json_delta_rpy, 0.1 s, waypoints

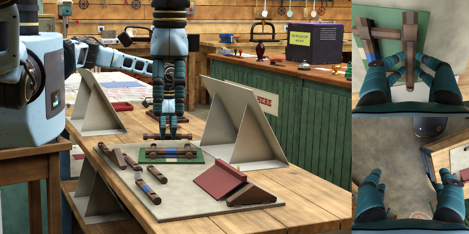R 377 -257 349, 0 0 -100, 0 100 0, 112, tips 19 -66 131, 19 66 131, -19 66 131, -19 -66 131. L 366 623 76, 0 0 -100, -10 100 0, 15, tips 19 15 129, 19 -16 130, -19 -16 130, -19 15 129. Base. Camera 384 -1210 516, 1 98 -20, 100 0 1

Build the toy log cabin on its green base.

{"right": {"position": {"x": 0.0, "y": -0.6, "z": -0.1}, "rotation": {"roll": 0.1, "pitch": -0.1, "yaw": 0.0}}, "left": {"position": {"x": 11.2, "y": -13.9, "z": -11.3}, "rotation": {"roll": 0.0, "pitch": 0.0, "yaw": -3.9}, "grip": 0.01, "thumb": {"thumb_x": 0.0, "thumb_y": -22.4, "thumb_z": -12.1}, "index": {"index_x": 0.0, "index_y": 36.0, "index_z": -22.9}, "middle": {"middle_x": 0.0, "middle_y": 36.9, "middle_z": -24.9}, "ring": {"ring_x": 0.0, "ring_y": -35.3, "ring_z": -23.5}}, "base": {"forward": -0.1, "left": 0.3, "turn_left": 0.0}}
